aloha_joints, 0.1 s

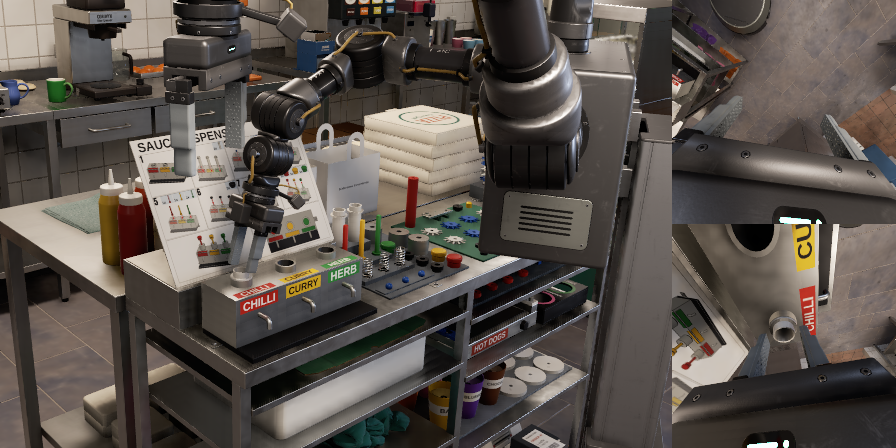R joints 93 12 -115 84 -49 2 103, 592 -46 147, 14 26 -96, -88 48 0, 43. L joints -6 142 9 103 -74 50 117, 387 501 524, 0 0 -100, 0 100 0, 110. Torso joints 924. Base. Camera 23 1252 746, 27 -90 -34, -95 -30 3
[-0.097, 2.475, 0.156, 1.797, -1.296, 0.867, 2.048, 1.00, 1.626, 0.204, -2.006, 1.463, -0.862, 0.034, 1.790, 0.39, 0.924, 0.000, 0.000, 0.000]

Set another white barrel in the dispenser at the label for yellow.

[-0.098, 2.475, 0.160, 1.800, -1.296, 0.866, 2.052, 1.00, 1.679, 0.254, -2.032, 1.494, -0.863, 0.142, 1.579, 0.39, 0.924, 0.000, 0.000, 0.000]
